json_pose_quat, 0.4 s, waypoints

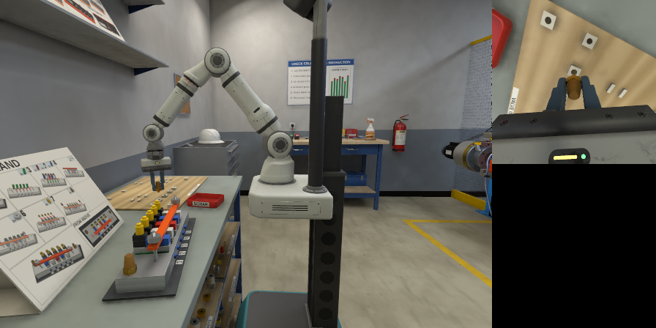R 549 104 71, 0 0 -100, 86 51 0, 23. Base. Camera 89 1102 347, 9 -98 -18, -100 -9 -2
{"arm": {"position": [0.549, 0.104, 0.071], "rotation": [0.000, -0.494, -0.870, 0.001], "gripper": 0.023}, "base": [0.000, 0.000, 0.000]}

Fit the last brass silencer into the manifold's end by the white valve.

{"arm": {"position": [0.543, 0.116, 0.084], "rotation": [0.001, -0.457, -0.889, 0.002], "gripper": 0.011}}
